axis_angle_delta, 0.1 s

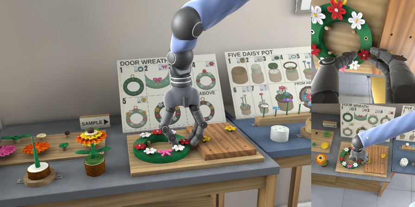R 616 166 57, 0 -2 -100, -24 -97 2, 35, tips 0 -29 177, 15 29 178, -15 30 178. Camera -99 582 442, 87 -40 -30, -43 -90 -5

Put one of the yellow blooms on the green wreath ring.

position: 0.0 0.0 0.6; gripper: 3.7; thumb: 0.0 -0.1 0.0; index: 0.0 0.0 0.0; middle: 0.0 0.0 0.0
